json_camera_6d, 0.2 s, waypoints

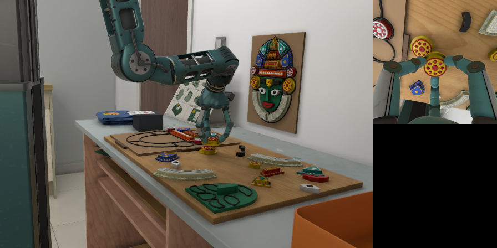R 78 40 1034, -3 98 19, 29 19 -94, 41, tips 0 -28 152, 25 15 152, -26 15 152. Base. Camera 302, 3 -98 -18
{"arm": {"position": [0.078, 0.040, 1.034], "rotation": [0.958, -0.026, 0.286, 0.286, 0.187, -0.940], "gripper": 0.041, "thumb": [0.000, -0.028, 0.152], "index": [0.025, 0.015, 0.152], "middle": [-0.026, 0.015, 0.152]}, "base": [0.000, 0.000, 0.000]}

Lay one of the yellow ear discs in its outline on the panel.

{"arm": {"position": [0.041, 0.029, 1.079], "rotation": [0.987, -0.002, 0.162, 0.160, 0.188, -0.969], "gripper": 0.026, "thumb": [0.000, -0.023, 0.151], "index": [0.019, 0.011, 0.151], "middle": [-0.020, 0.011, 0.150]}, "base": [0.000, 0.000, 0.000]}
